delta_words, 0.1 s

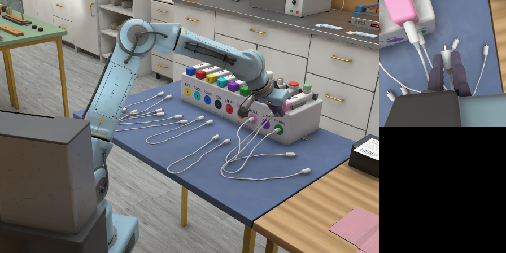R 281 565 1273, 54 82 18, 59 -22 -78, 12. Camera 706, 1 44 90, 100 -2 0

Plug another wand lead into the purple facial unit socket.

R left 22 up 14 away 43 tipnear 4 ccw 2 tipright 3 close 12
